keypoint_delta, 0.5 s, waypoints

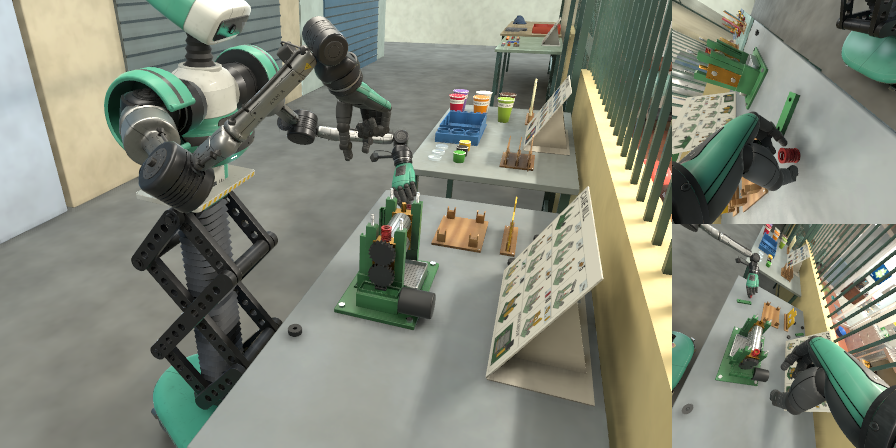R 37 285 879, -1 100 -1, 65 1 76, 21, tips 15 22 125, 15 71 125, 7 44 74, -10 40 66, -21 39 60. L 228 681 1498, 35 93 -13, 36 0 93, 21, tips 15 -22 124, 16 -71 125, 6 -44 74, -10 -40 66, -21 -39 60. Base. Camera 706, 0 44 90, 100 1 0

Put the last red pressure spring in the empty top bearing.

R500500500497500497503500503t500500500i500500500m500500500r500500500l500500500 L500500500496500489504500511t500492500i500509500m500500500r500500501l501500500 B500500500
